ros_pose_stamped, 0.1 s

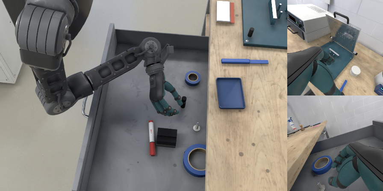R 377 -166 850, 73 -29 -62, -34 -94 5, 24, tips 15 27 124, 21 67 126, 4 66 125, -12 67 122. L 516 57 1226, 42 -49 -76, -56 -80 21, 96, tips 15 12 123, 21 -106 124, 4 -106 125, -13 -107 122. Camera 346 -760 1881, -7 52 -85, 99 12 -1
right_pose: {position: {x: 0.3772, y: -0.1658, z: 0.8499}, orientation: {x: 0.889, y: -0.145, z: 0.424, w: 0.095}}
right_gripper: {position: 0.0240}
right_thumb: {thumb_x: 0.0147, thumb_y: 0.0273, thumb_z: 0.1245}
right_index: {index_x: 0.0210, index_y: 0.0666, index_z: 0.1256}
right_middle: {middle_x: 0.0037, middle_y: 0.0661, middle_z: 0.1251}
right_ring: {ring_x: -0.0123, ring_y: 0.0673, ring_z: 0.1216}
left_pose: {position: {x: 0.5157, y: 0.0567, z: 1.2256}, orientation: {x: 0.906, y: -0.247, z: 0.285, w: 0.194}}
left_gripper: {position: 0.0960}
left_thumb: {thumb_x: 0.0150, thumb_y: 0.0120, thumb_z: 0.1231}
left_index: {index_x: 0.0211, index_y: -0.1057, index_z: 0.1242}
left_middle: {middle_x: 0.0040, middle_y: -0.1062, middle_z: 0.1253}
left_ring: {ring_x: -0.0125, ring_y: -0.1069, ring_z: 0.1216}

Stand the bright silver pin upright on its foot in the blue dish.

right_pose: {position: {x: 0.3951, y: -0.1670, z: 0.8427}, orientation: {x: 0.885, y: -0.187, z: 0.418, w: 0.086}}
right_gripper: {position: 0.0238}
right_thumb: {thumb_x: 0.0149, thumb_y: 0.0274, thumb_z: 0.1244}
right_index: {index_x: 0.0214, index_y: 0.0673, index_z: 0.1252}
right_middle: {middle_x: 0.0040, middle_y: 0.0665, middle_z: 0.1254}
right_ring: {ring_x: -0.0123, ring_y: 0.0674, ring_z: 0.1217}
left_pose: {position: {x: 0.5155, y: 0.0567, z: 1.2256}, orientation: {x: 0.906, y: -0.247, z: 0.284, w: 0.195}}
